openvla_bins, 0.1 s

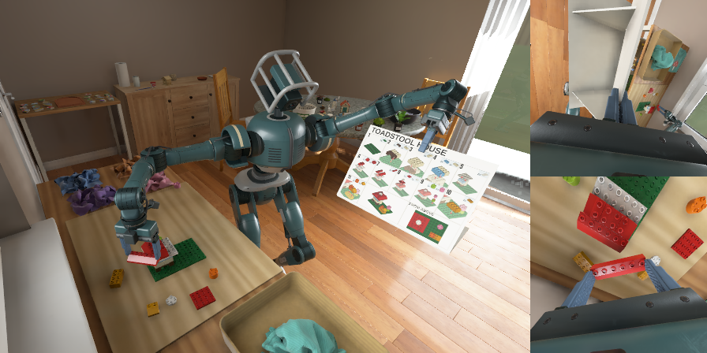R -385 241 921, -3 86 51, 99 10 -12, 88. L 536 -93 992, -40 91 14, -62 -16 -76, 3. Base. Camera 828, 3 -86 -50

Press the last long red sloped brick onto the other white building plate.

131 123 131 130 102 113 179 128 128 128 128 128 128 0 128 128 128
